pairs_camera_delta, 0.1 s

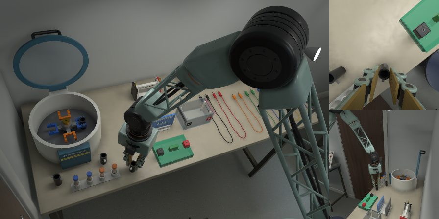R -126 215 1172, -16 60 79, 90 41 -13, 26. Base. Camera 1997, 16 -59 -79

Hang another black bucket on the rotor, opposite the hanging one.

position x=+1 y=-4 z=-6 rotation rx=+0.0 ry=-0.1 rz=-0.2 grip=-9 | base forward=+0 left=+0 turn_left=+0.0
